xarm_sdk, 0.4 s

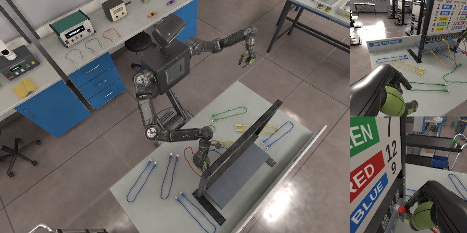R 639 -283 200, 56 -3 -83, -6 -100 0, 1, tips 18 36 125, 16 58 126, 7 45 62, -11 43 56, -22 42 51. L 333 417 287, -11 -63 -77, -99 16 0, 14, tips 15 -27 124, 15 -67 126, 6 -43 74, -10 -41 66, -22 -40 59. Base. Camera 767 -561 1322, -39 31 -87, 69 72 -6
right.set_servo_cartesian([639.0, -283.3, 199.6, -179.7, -34.0, -3.6])
right.set_gripper_position(10)
right.move_thumb(18.0, 35.6, 124.9)
right.move_index(15.6, 58.3, 126.2)
right.move_middle(6.9, 45.2, 62.4)
right.move_ring(-10.5, 43.0, 56.0)
right.move_little(-21.9, 42.2, 51.1)
left.set_servo_cartesian([333.0, 417.5, 287.3, 179.8, -40.0, -99.3])
left.set_gripper_position(122)
left.move_thumb(15.0, -26.5, 124.4)
left.move_index(15.5, -67.2, 125.6)
left.move_middle(5.9, -43.5, 74.2)
left.move_ring(-9.6, -40.7, 66.3)
left.move_little(-21.6, -39.5, 59.3)
base.move(0.0, 0.0, 0.0)

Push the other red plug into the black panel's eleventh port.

right.set_servo_cartesian([638.2, -283.5, 199.6, -179.7, -33.9, -3.7])
right.set_gripper_position(0)
right.move_thumb(17.1, 47.5, 120.9)
right.move_index(17.7, 45.3, 122.1)
right.move_ring(-10.8, 43.2, 55.7)
right.move_little(-21.5, 42.2, 51.1)
left.set_servo_cartesian([332.7, 417.3, 287.3, 179.8, -40.0, -99.4])
left.set_gripper_position(123)
left.move_thumb(15.2, -26.5, 124.4)
left.move_index(15.3, -67.5, 125.6)
left.move_middle(5.7, -43.4, 74.2)
left.move_ring(-9.7, -40.7, 65.9)
left.move_little(-21.5, -39.6, 59.1)
base.move(-0.1, 0.0, 0.0)
